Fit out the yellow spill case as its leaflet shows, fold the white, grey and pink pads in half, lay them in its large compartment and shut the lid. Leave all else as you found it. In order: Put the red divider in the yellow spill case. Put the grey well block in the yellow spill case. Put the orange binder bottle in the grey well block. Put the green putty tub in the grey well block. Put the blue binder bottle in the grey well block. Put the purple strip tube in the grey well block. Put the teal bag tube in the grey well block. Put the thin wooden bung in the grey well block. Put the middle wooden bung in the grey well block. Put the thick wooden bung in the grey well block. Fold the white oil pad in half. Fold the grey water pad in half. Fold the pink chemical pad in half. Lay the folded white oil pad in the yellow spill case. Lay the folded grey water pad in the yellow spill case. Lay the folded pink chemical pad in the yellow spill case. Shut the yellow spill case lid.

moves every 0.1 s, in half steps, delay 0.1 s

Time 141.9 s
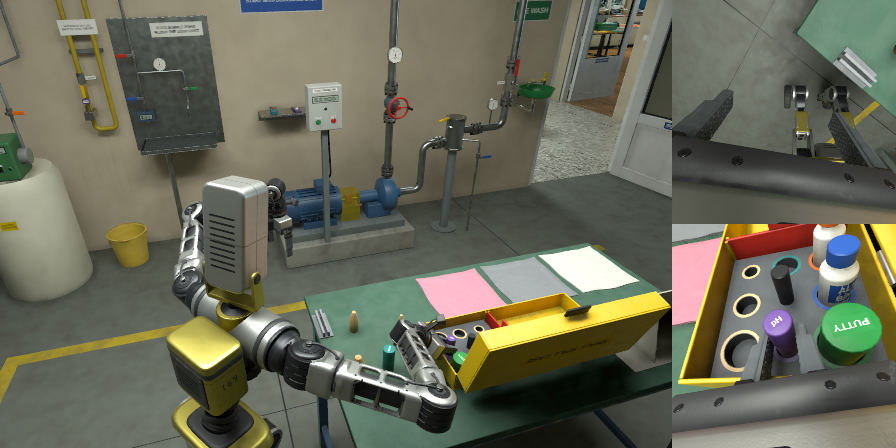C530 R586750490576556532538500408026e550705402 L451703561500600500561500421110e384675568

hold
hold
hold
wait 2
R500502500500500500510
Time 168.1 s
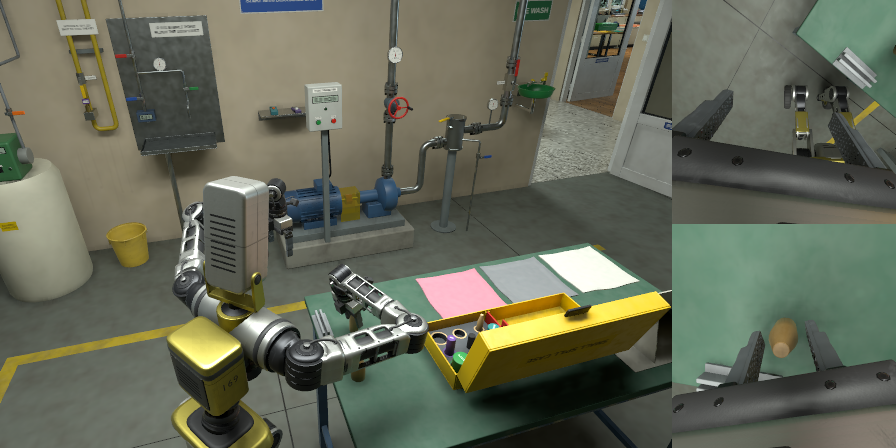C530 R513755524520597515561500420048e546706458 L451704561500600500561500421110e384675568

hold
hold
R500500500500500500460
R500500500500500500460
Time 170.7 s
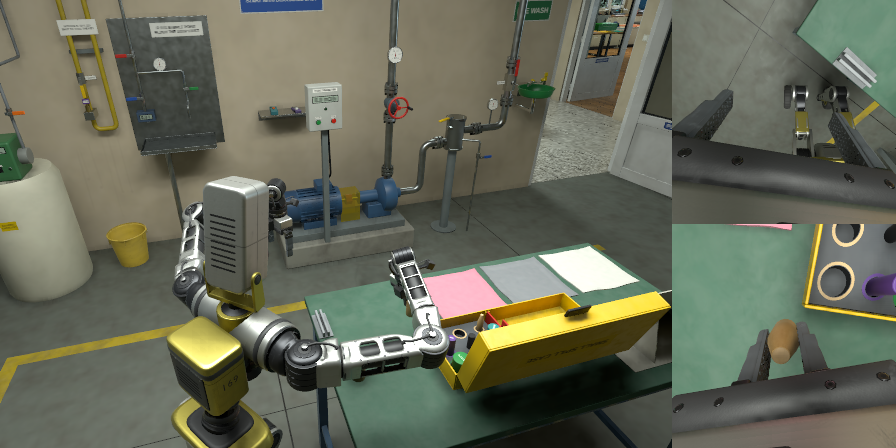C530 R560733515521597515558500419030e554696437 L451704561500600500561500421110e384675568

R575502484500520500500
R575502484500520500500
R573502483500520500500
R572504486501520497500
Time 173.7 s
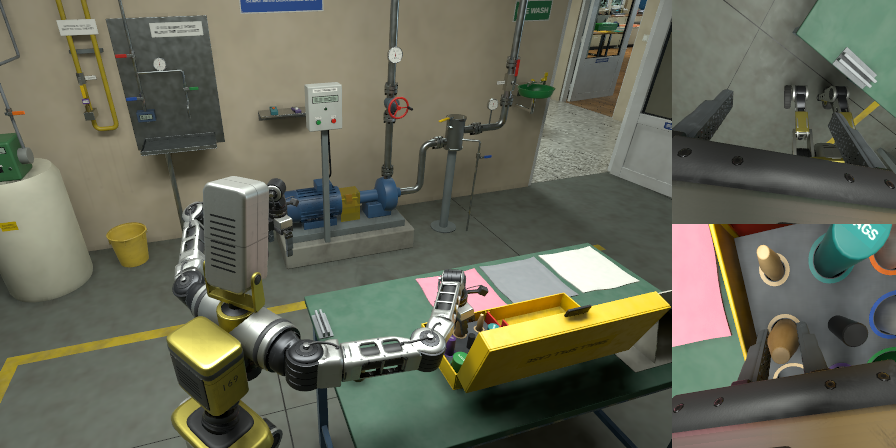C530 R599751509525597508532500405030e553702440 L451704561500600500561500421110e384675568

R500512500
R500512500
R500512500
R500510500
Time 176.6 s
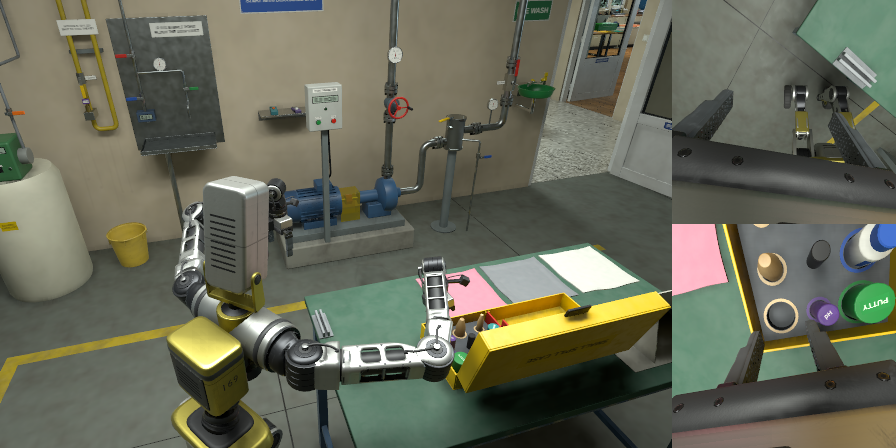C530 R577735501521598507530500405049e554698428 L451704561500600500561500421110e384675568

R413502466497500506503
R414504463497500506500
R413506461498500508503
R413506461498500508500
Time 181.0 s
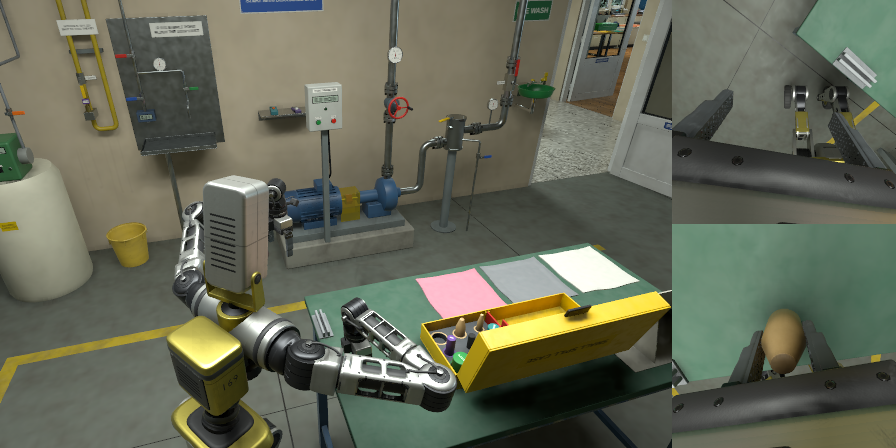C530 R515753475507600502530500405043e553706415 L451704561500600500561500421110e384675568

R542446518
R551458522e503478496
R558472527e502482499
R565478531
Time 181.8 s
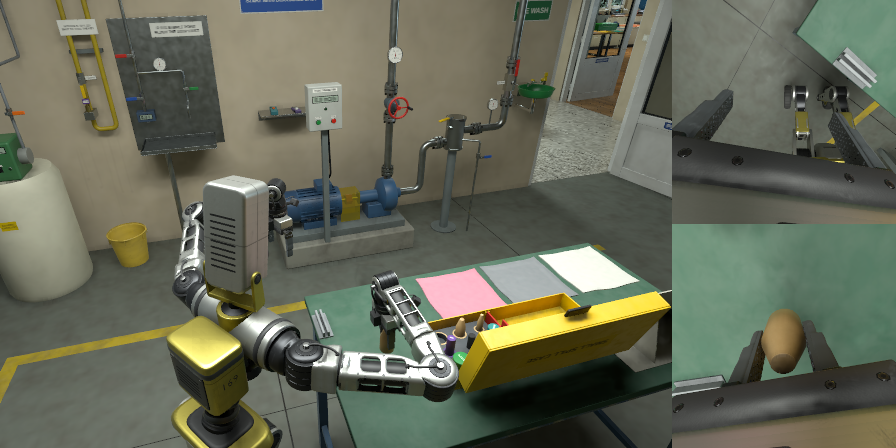C530 R537738485506600502530500405043e554699417 L451704561500600500561500421110e384675568

R566484532
R567486531
R569490530
R569494530
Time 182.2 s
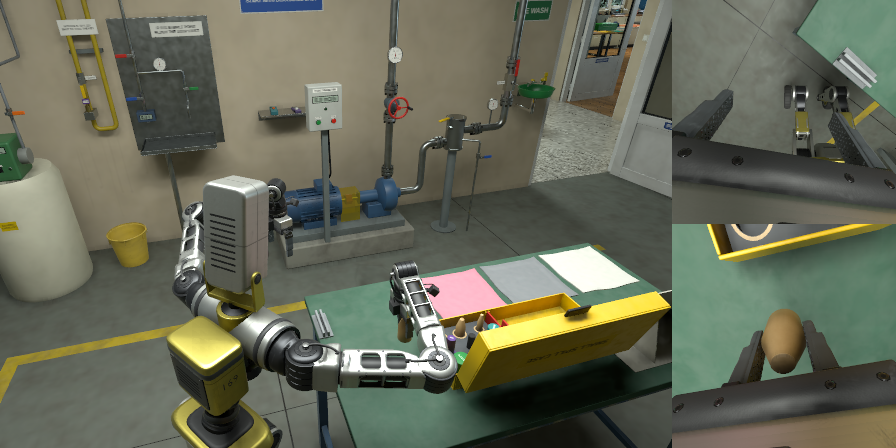C530 R552735492506600502530500405043e554698422 L451704561500600500561500421110e384675568

R570498528
R570502528
R570506528
R567510527
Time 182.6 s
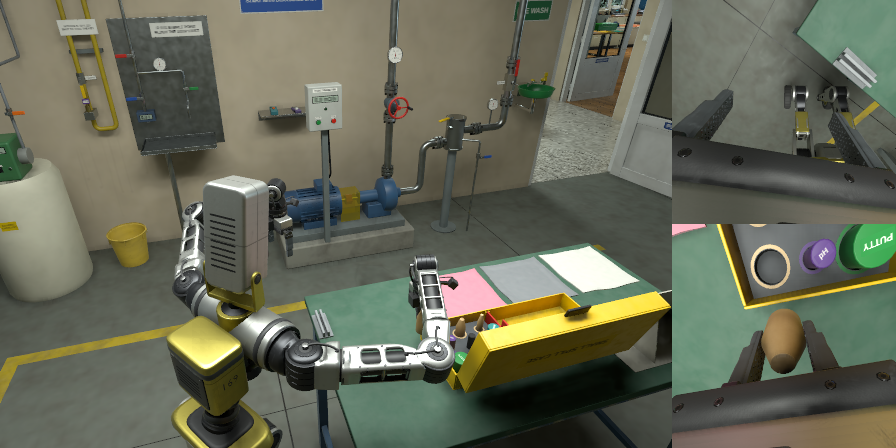C530 R567734499506600502530500405043e554698428 L451704561500600500561500421110e384675568

R561522524
R551536518
R531540510
R514534504
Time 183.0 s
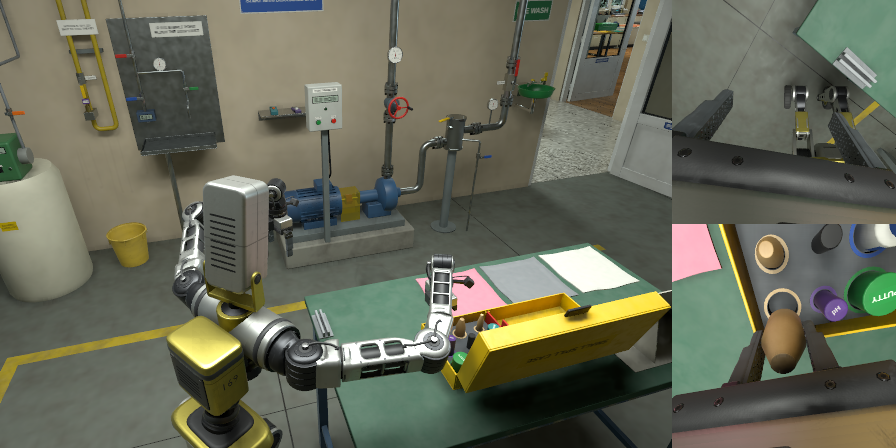C530 R579739504506600502530500405043e554698435 L451704561500600500561500421110e384675568

R503518501
R500506500
hold
hold
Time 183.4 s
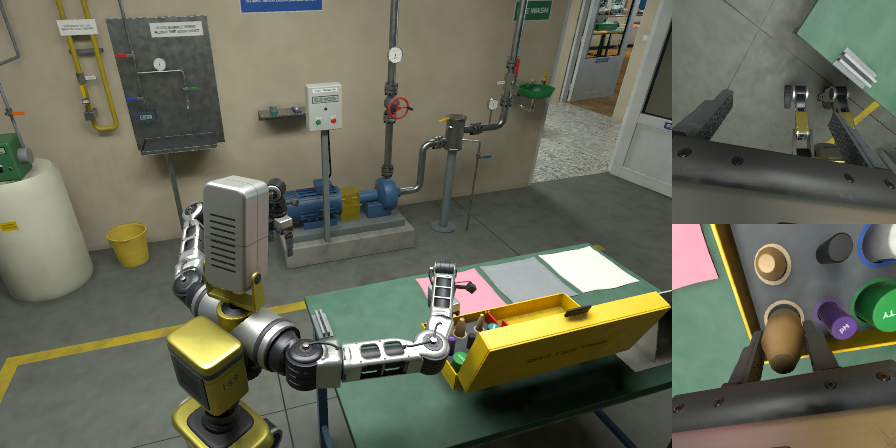C530 R581743504507600502530500405043e554700436 L451704561500600500561500421110e384675568

R498502501
R498504501
R498508501
R498510501
R497512499
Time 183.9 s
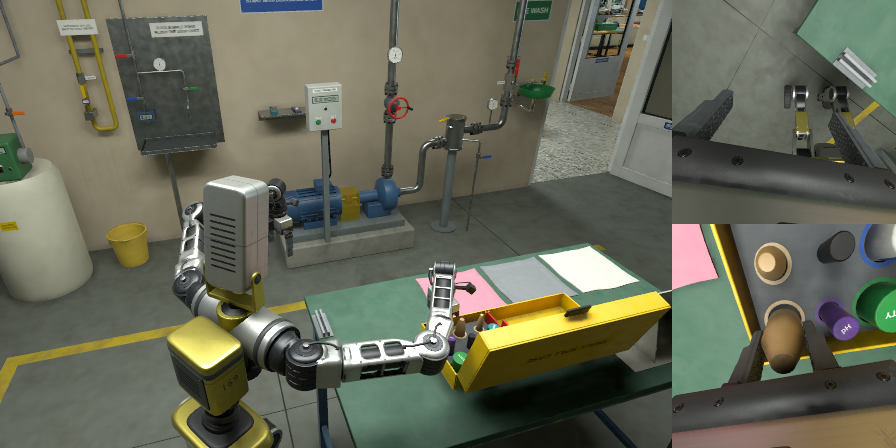C530 R581744504507600502530500405043e554700436 L451704561500600500561500421110e384675568

R499512498
R500510500
R500510500
R500512500
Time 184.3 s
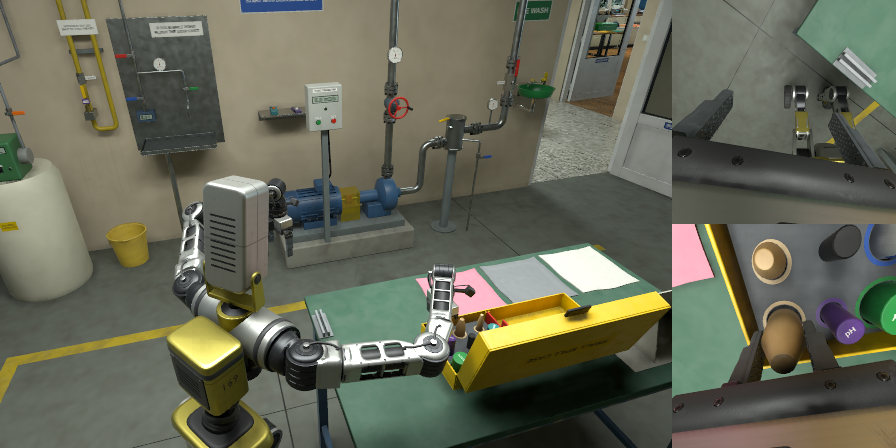C530 R581747504507600502530500405043e554701435 L451704561500600500561500421110e384675568

R500512500
R500512500
R500510500
R500510500
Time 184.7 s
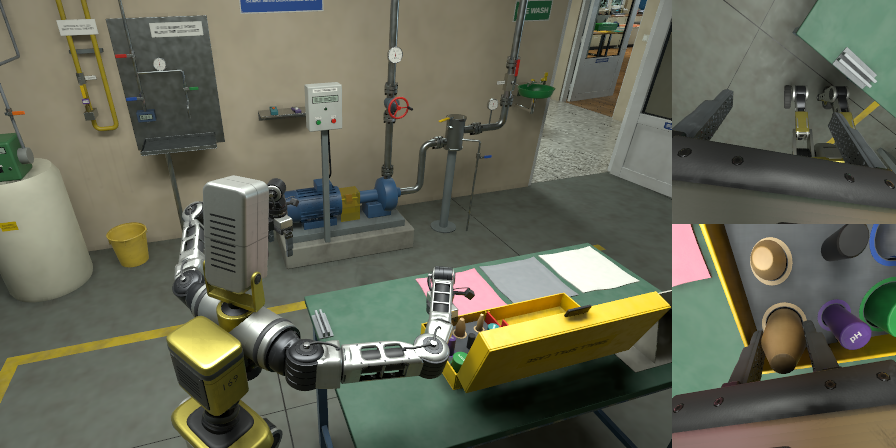C530 R581749504507600502530500405043e554703435 L451704561500600500561500421110e384675568

R500510500
R500512500
R500512500
R500512500
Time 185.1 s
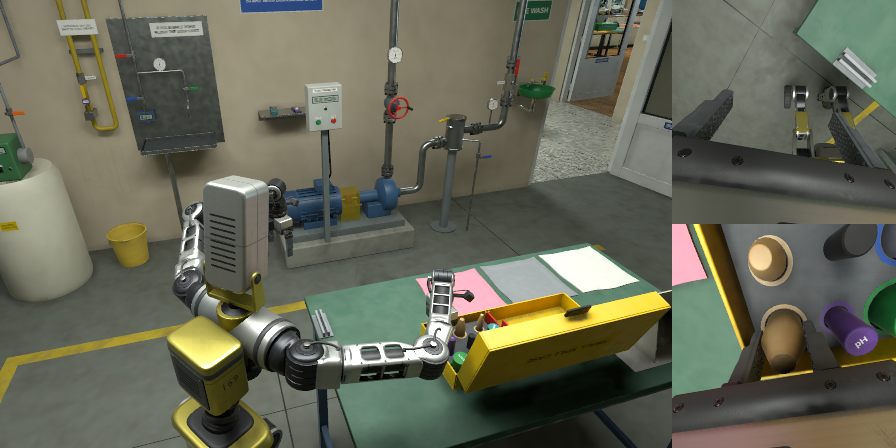C530 R581752504507600502530500405043e553703435 L451704561500600500561500421110e384675568

R500512500
R500510500
R500510500
R500512500
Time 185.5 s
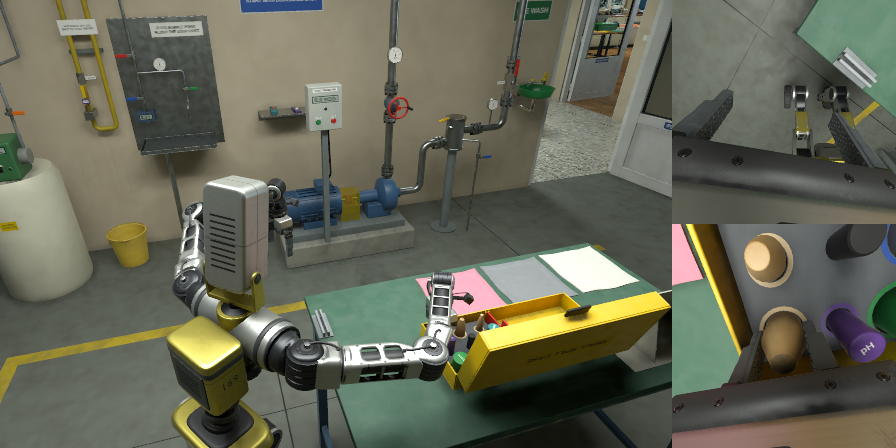C530 R581754504507600502530500404043e553704435 L451704561500600500561500421110e384675568

R500500500
hold
hold
hold
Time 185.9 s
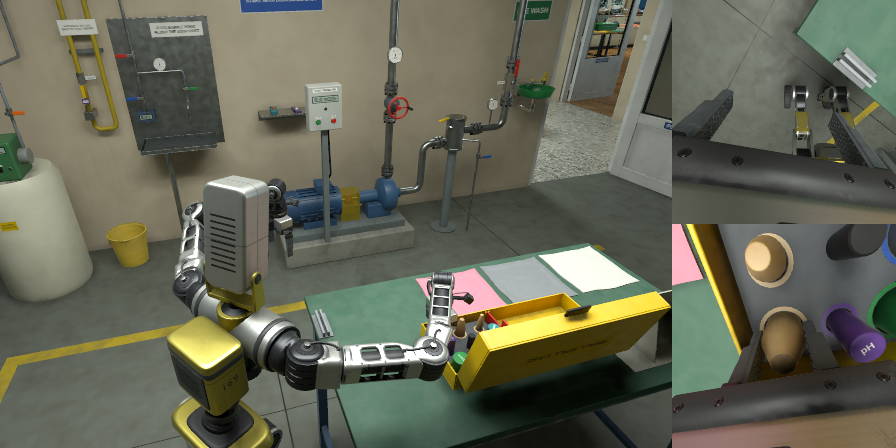C530 R581754504507600502530500405043e553704435 L451704561500600500561500421110e384675568

hold
hold
R500502500500500500510
R500502500500500500507
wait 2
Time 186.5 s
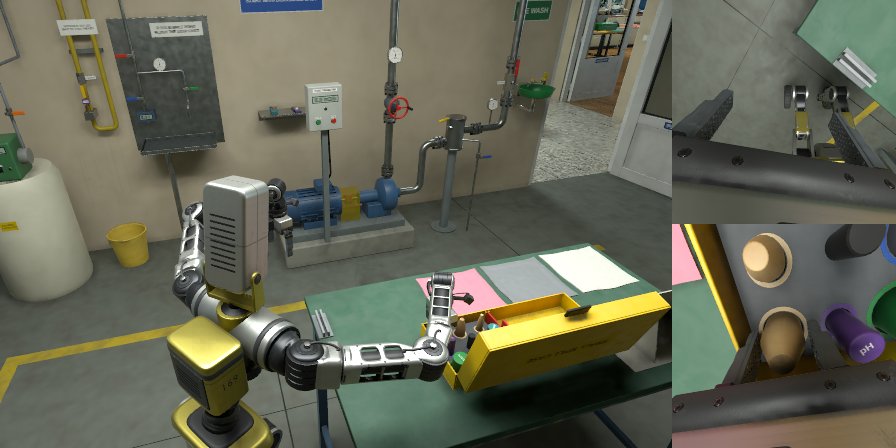C530 R581754504507600502530500404050e553704435 L451704561500600500561500421110e384675568

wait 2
R500498500
R500484500
R500468500
R500448500
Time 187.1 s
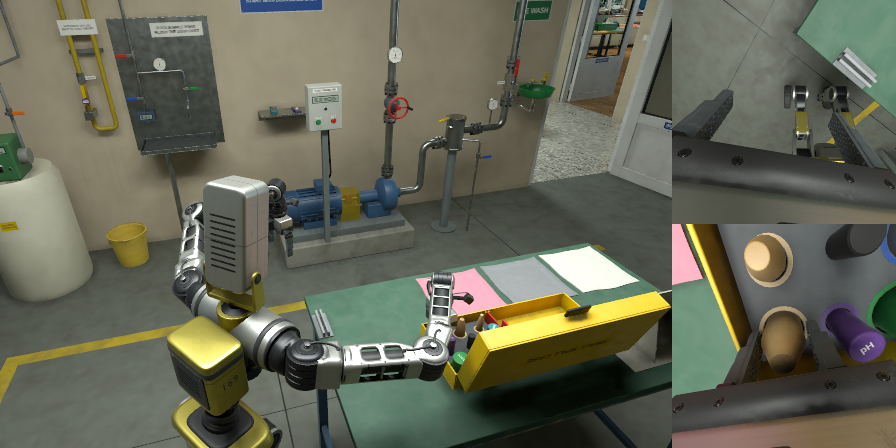C530 R581753504507600502530500405050e553704435 L451704561500600500561500421110e384675568

R498438501
R492436502502496499500
R483444502503492496503
R472454504504486491500
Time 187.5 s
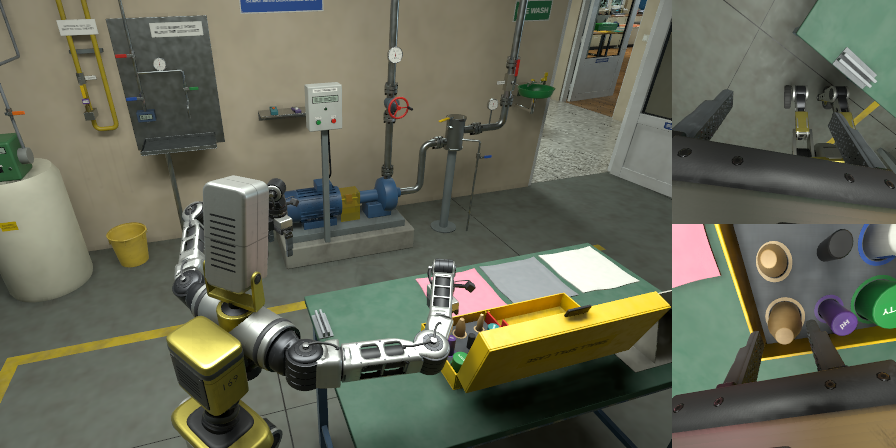C530 R580741504507600503531500405050e554699436 L451704561500600500561500421110e384675568

R464462509507482487505
R459466509507478484500
R456468508507478484507
R456468508507478484500
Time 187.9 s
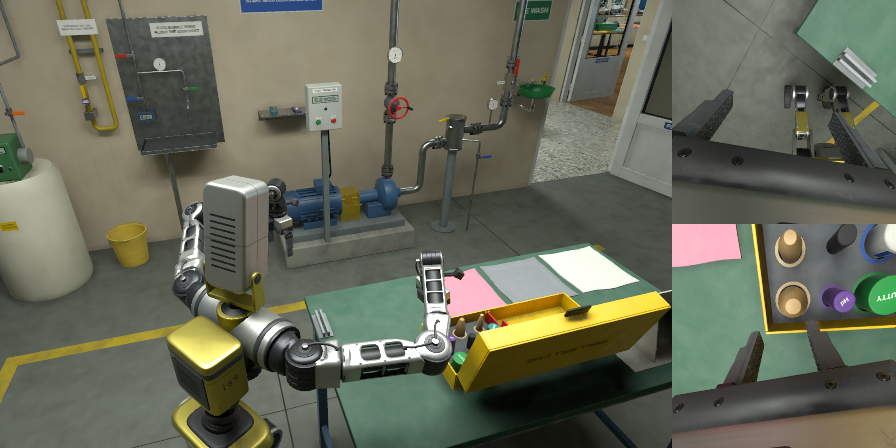C530 R573732506515598509543501410050e554697432 L451704561500600500561500421110e384675568

R456468511508478486500
R456468511508478486500
R456468508508478486503
R464474506507482487500
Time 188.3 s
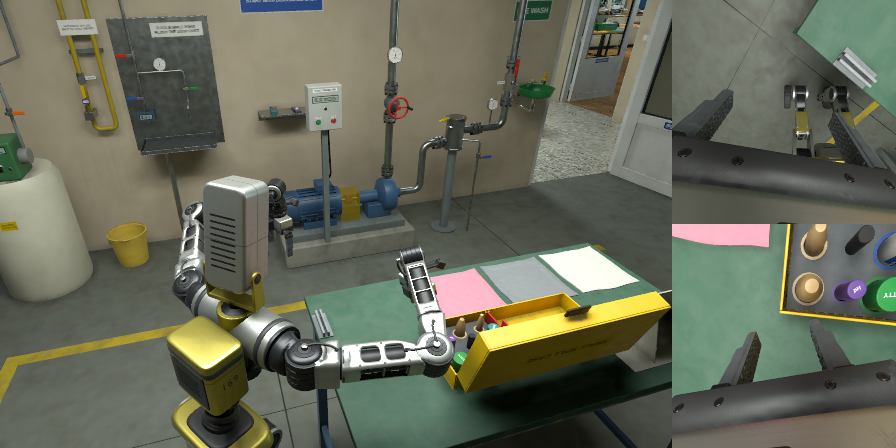C530 R563725508524595518557501418057e554695429 L451704561500600500561500421110e384675568

R475482505504488491500
R487492505503494496500
hold
hold
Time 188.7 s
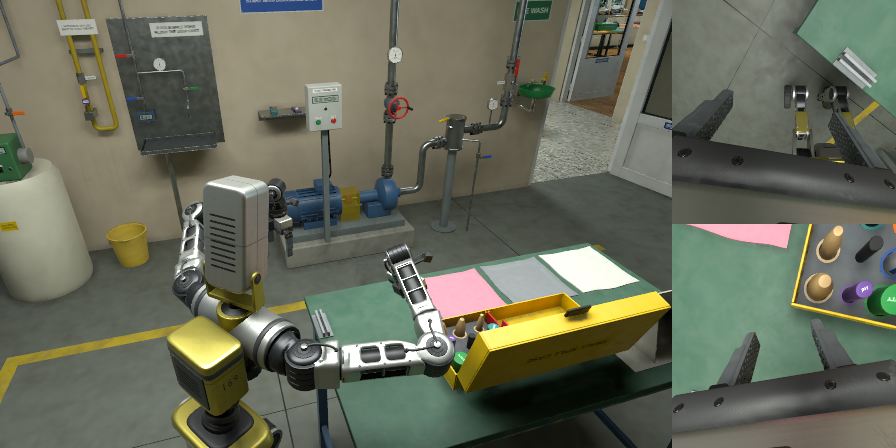C530 R558721509529593524565500424060e554694428 L451704561500600500561500421110e384675568

hold
B500500502
B500500507
B500500515
B500500525
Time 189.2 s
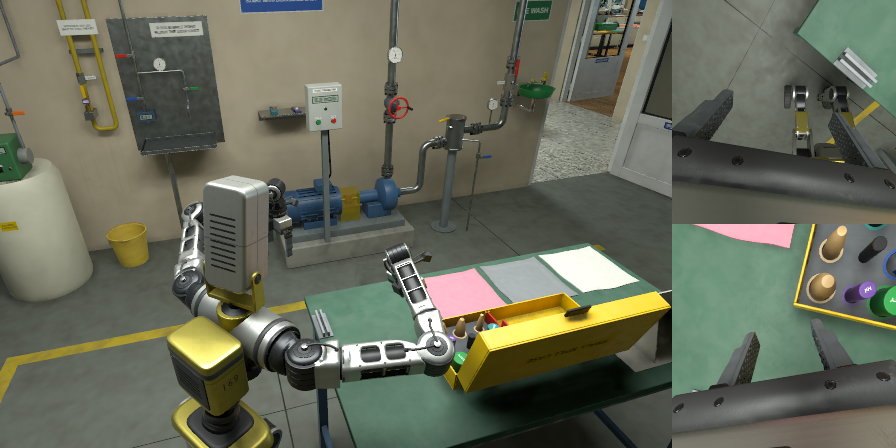C530 R557721510528593525565500424060e555694429 L450704562500600500561500421110e383675567

L498500501 B500500534
R498500501 B500500542
B500500549
B500500557
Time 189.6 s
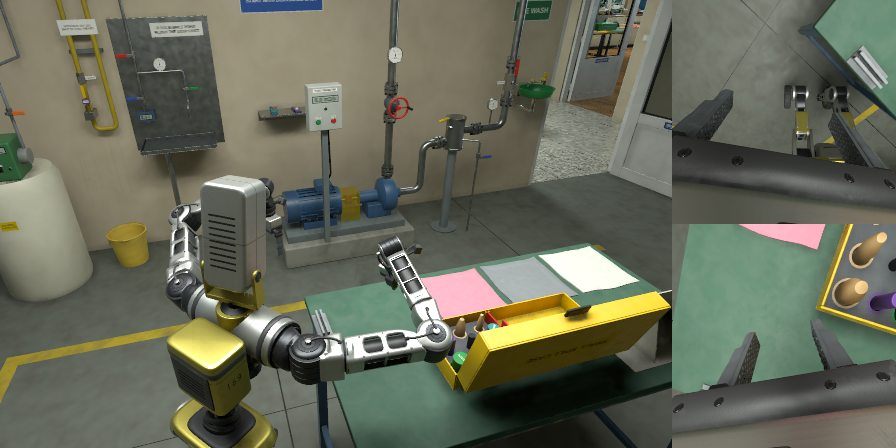C530 R551721522526593527572500431060e556694441 L440704563500600500569500427110e372675562

B500500563
R498500501 L497500499 B500500569
B500500573
B500500577
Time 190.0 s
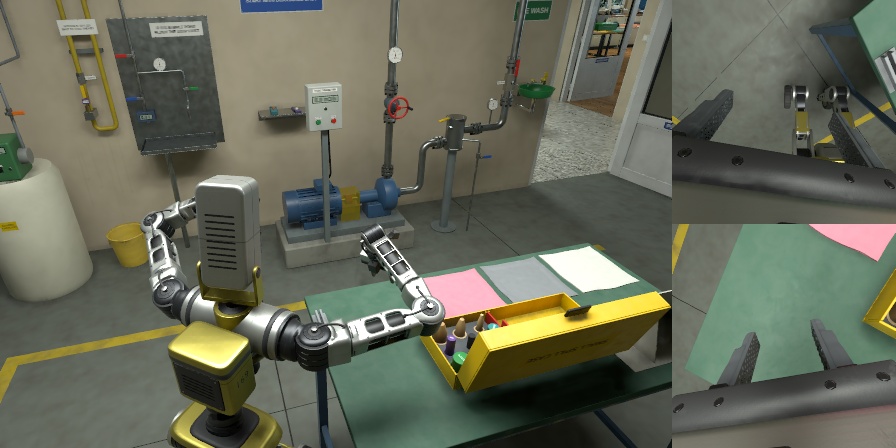C530 R536721543520593531584500445060e556694465 L419704563500600500581500441110e353675550

R500498500500498500500 B500500580
B500500582
B500500583
R500500500 B500500583
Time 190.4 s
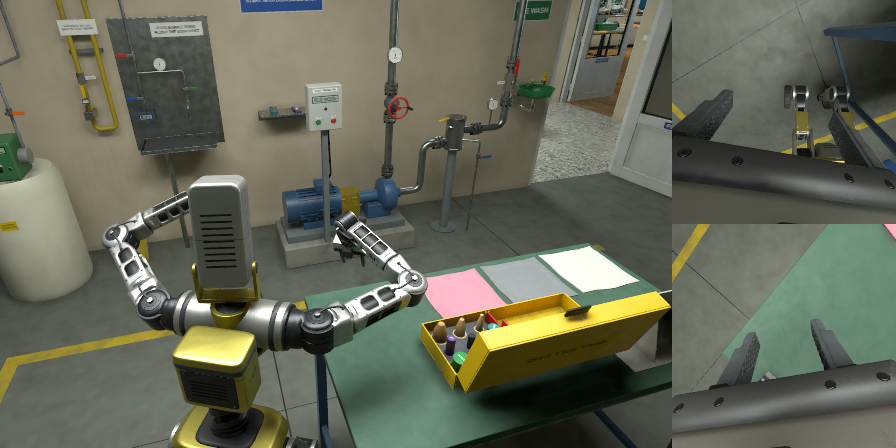C530 R511721565512593535594500467060e549694494 L393704557500600500592500462110e332675529

B500500583
B500500581
B500500577
R500500500 B500500573
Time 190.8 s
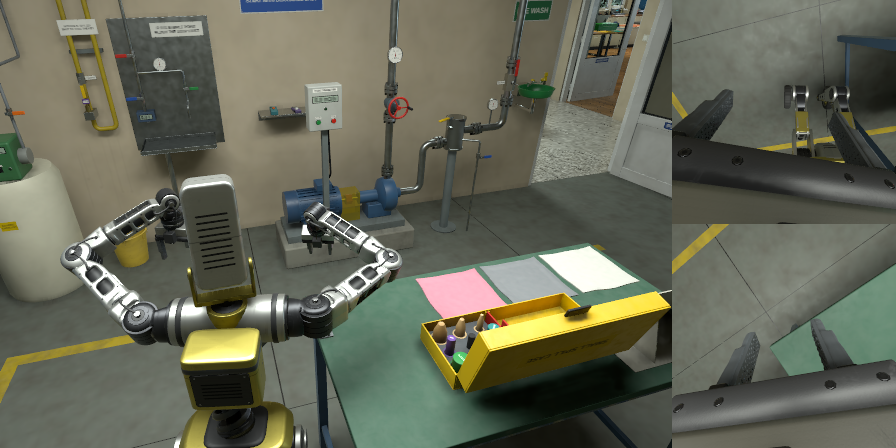C530 R481721582503593537600500491060e535694522 L368704545500600500599500486110e316675503

B500500569
B500500563
B500500557
L501500502 B500500550
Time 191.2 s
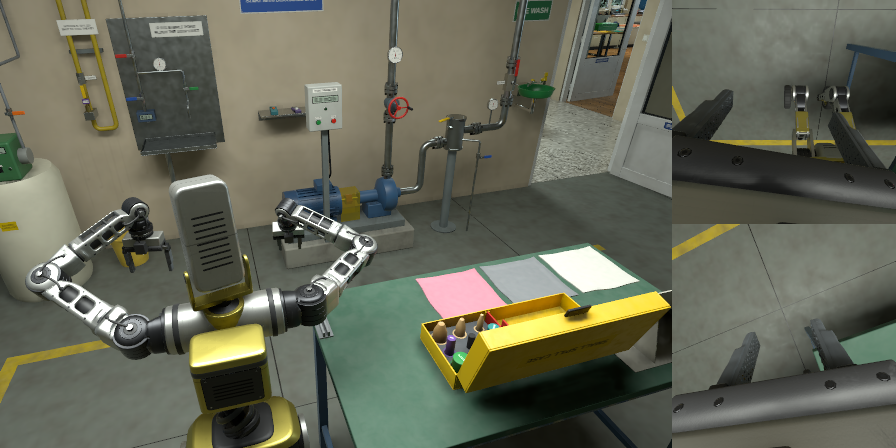C530 R453721590496593537599500512060e518694542 L350704530500600500600500506110e308675478

R502500499 B500500542
B500500534
R503500501 B500500525
R503500501500502500500 B500500516
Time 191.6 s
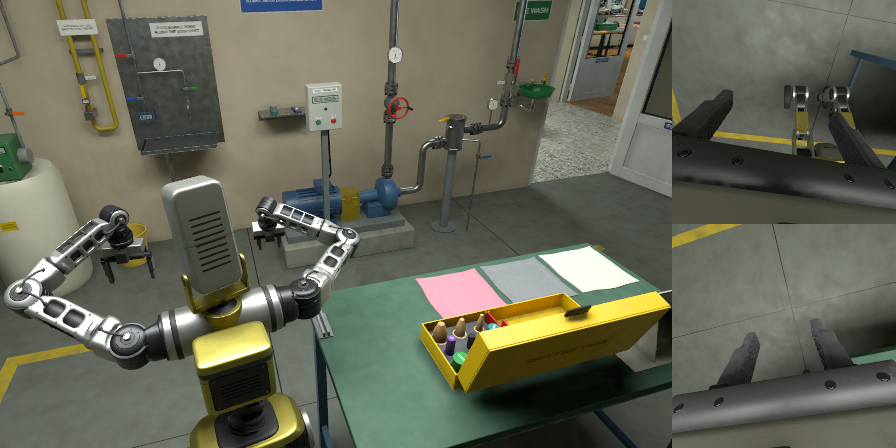C530 R435721591491593536597500525060e506694553 L340704519500600500598500519110e305675462

L503500501 B500500508
B503500502
L501500502 B510500500
B520500500
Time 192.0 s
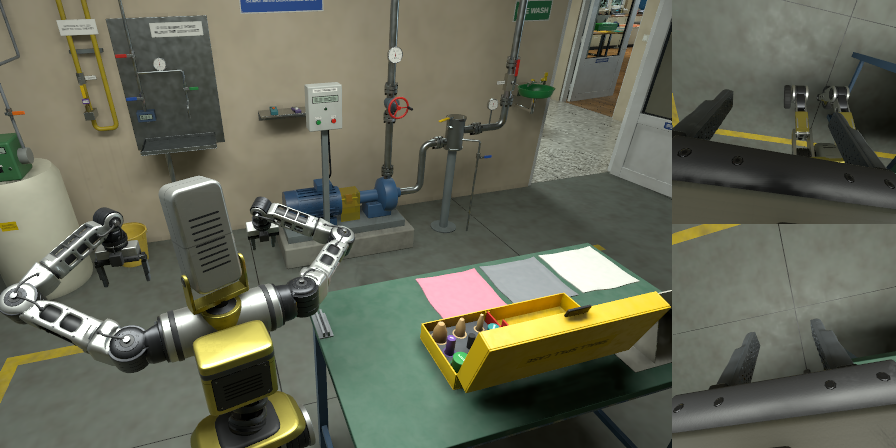C530 R431721592490593536596500527060e502694556 L339704517500600500598500522110e305675459

B529500500
B537500500
B544500501
B550500501
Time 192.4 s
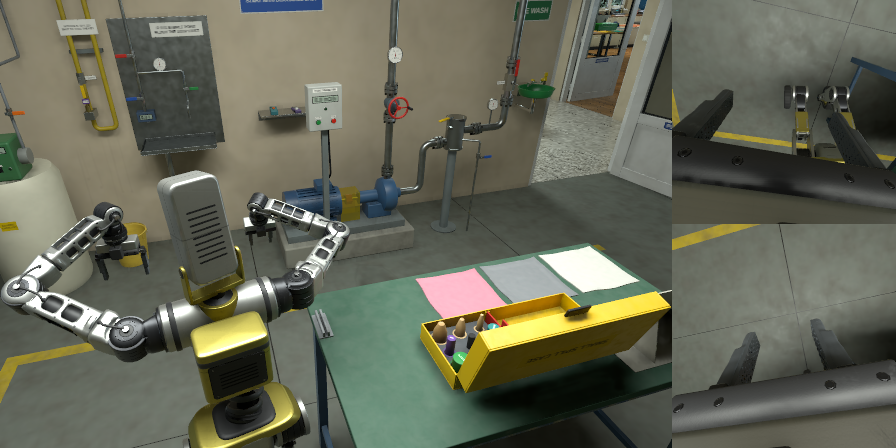C530 R426721602490593536596500527060e498694566 L334704527500600500598500522110e300675469

B556500501
B562500501
B566500501
B569500501
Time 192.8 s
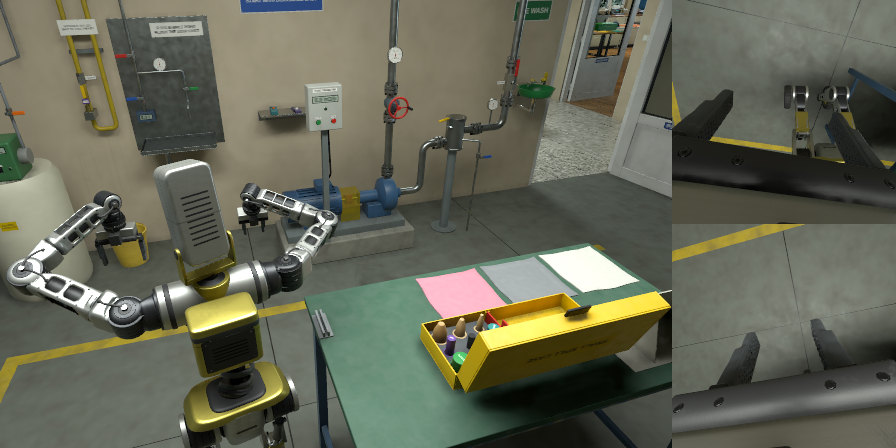C530 R416721623490593536596500527060e487694587 L324703548500600500597500522110e290675490

B570500501
B571500501
B571500501
B569500501
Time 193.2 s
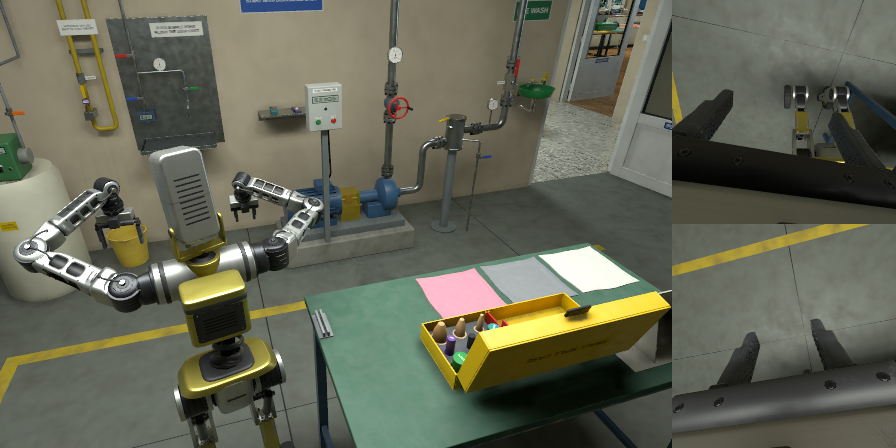C530 R403721651490593536596500527060e475694615 L311704576500600500597500523110e278675517

B566500501
B563500501
B558500501
B552500501
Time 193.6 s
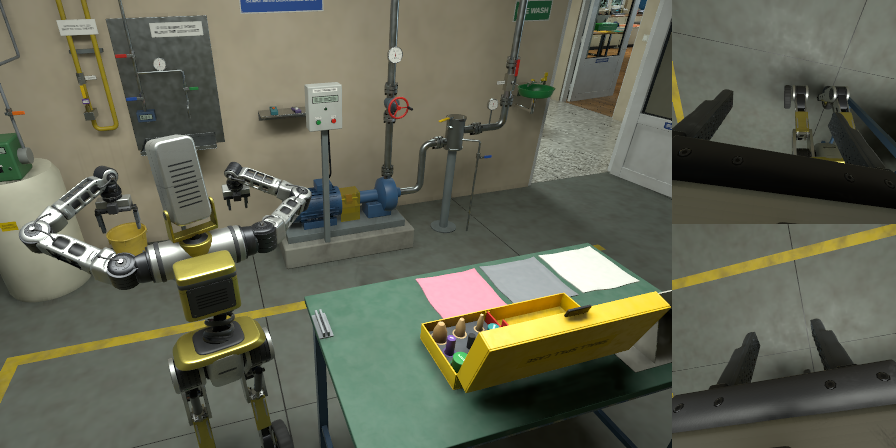C530 R390721677490593536596500528060e462694641 L298704601500600500597500523110e265675543

B546500501
B539500500
B531500500
B522500500
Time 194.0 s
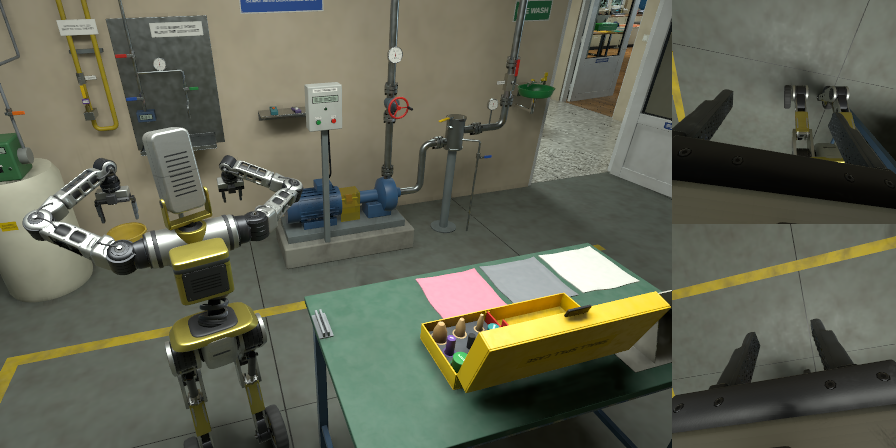C530 R381721695490593536596500528060e453694660 L289704620500600500597500523110e257675561

B513500500
B506500500
B503500497
B506500491
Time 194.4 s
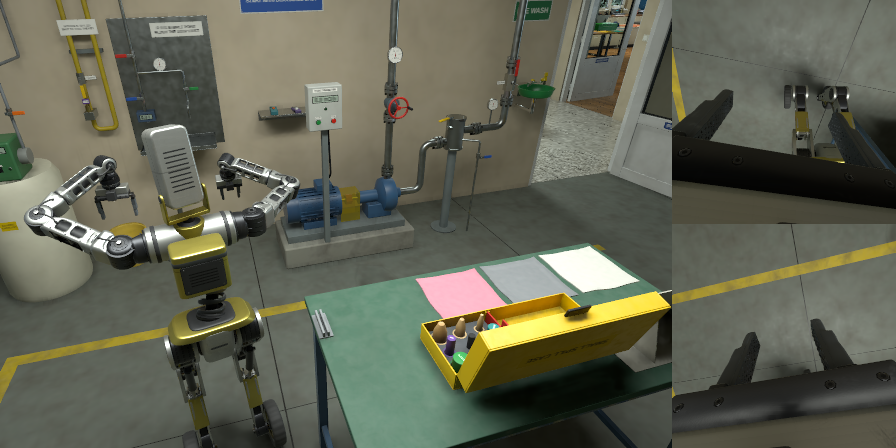C530 R378721701490593536596500528060e450694666 L287704626500600500597500523110e254675567

B511500484
B516500477
R501502502 B520500471
B523499465
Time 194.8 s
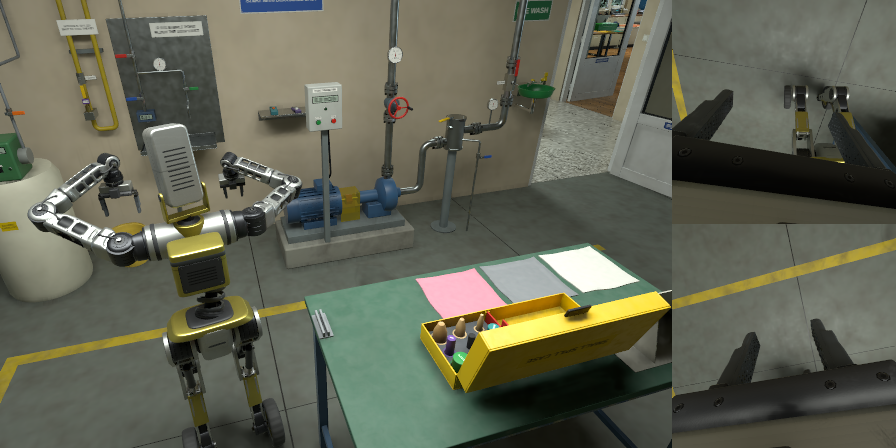C530 R383721704491593536597500524060e453694666 L288704633500600500598500519110e253675576

R503502501 L501500502 B527499459
B531499453
B535499448
R500500500 B538498443
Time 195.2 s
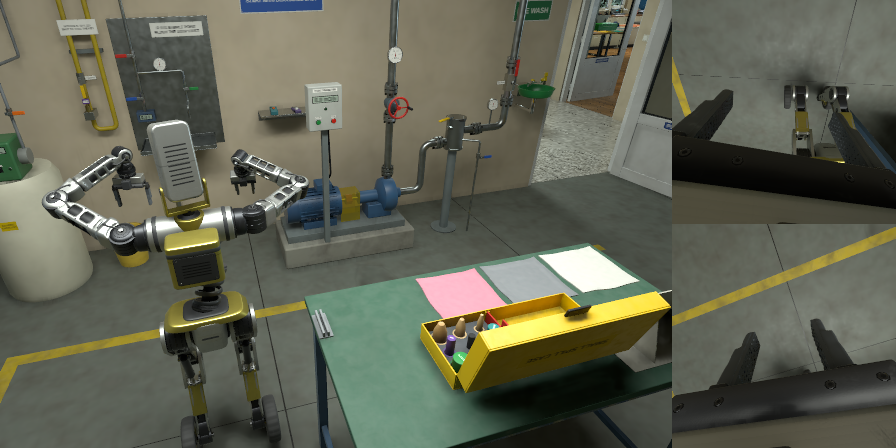C530 R396721713496593537599500512060e461694667 L293703654500600500600500507110e251675601

L501500502 B541497438
B544497434
B547497430
B549497426
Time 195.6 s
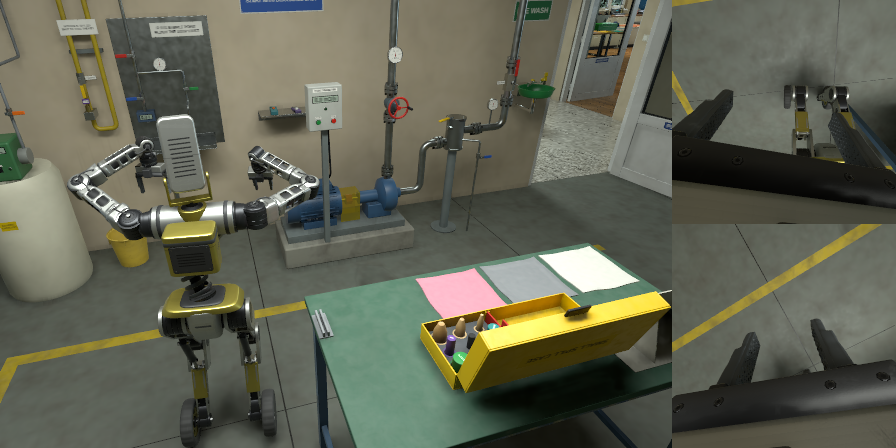C530 R417721724502593537600500494060e473694666 L305703684500600500599500489110e255675640

B551496422
B553496420
B555496418
R502500499 B556496416
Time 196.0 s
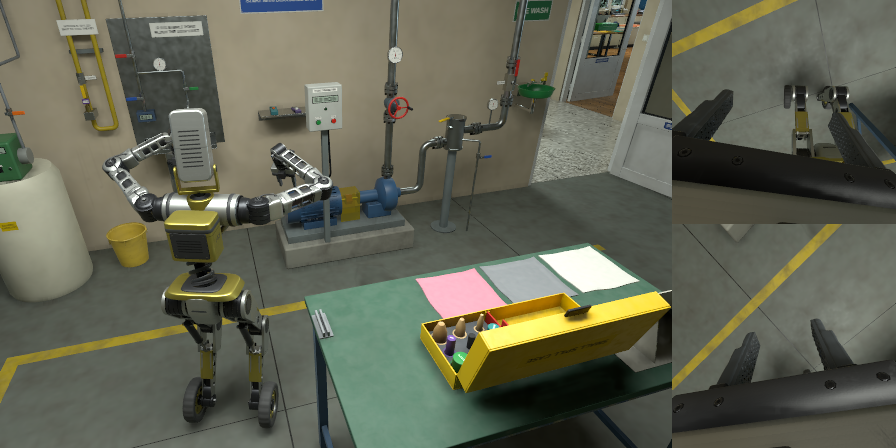C530 R446721731511593536596500471060e487694662 L328704718500600500594500467110e269675687

R502500499 L502500499 B557496415
B557495414
B557495413
B557495413
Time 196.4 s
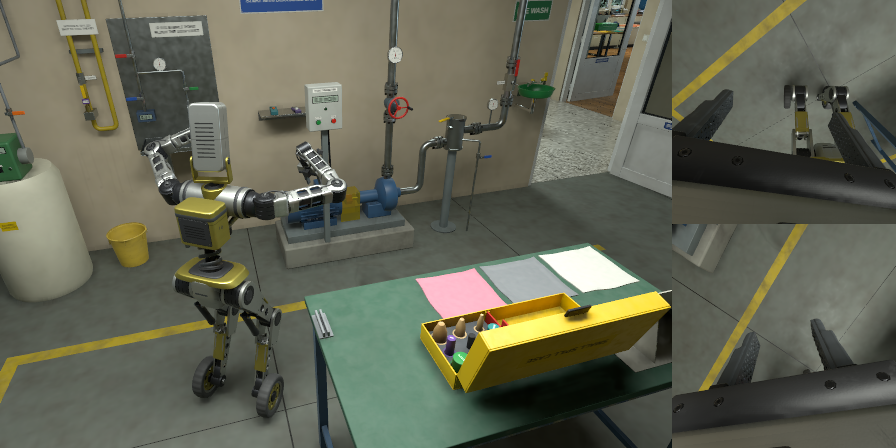C530 R479721732519593532586500448060e502694655 L362704749500600500583500444110e296675733

B557496414
B556496415
B555496417
B554496419
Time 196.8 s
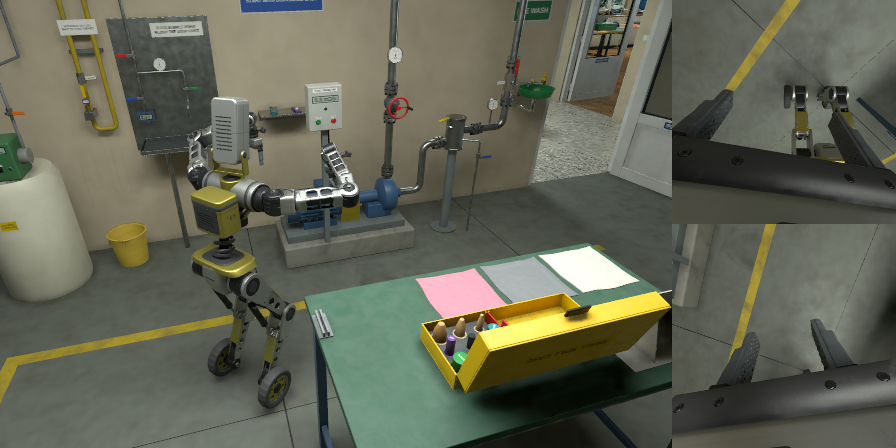C530 R512721724527593526570500428060e514694643 L403704770500600500566500425110e336675772

B552496422
B550496425
B547497428
R500500500 B545497432
